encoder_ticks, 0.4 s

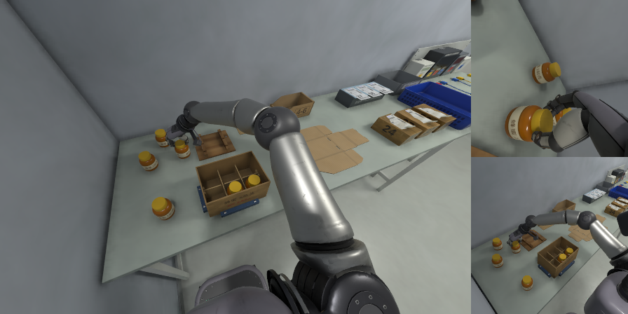R joints 112 9 46 61 -25 -34 -64, 640 49 892, 30 -7 -95, 21 98 0, 34, tips 13 17 104, 20 63 105, 5 63 105, -8 34 53. Torso joints 685. Base. Camera 125 -25 1354, 62 -20 -76, -31 -95 0
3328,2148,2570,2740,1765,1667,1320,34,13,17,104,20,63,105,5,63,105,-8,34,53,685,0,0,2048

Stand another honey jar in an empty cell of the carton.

3390,2147,2580,2724,1779,1598,1341,19,16,47,94,18,46,101,4,46,99,-8,34,50,685,0,0,2048
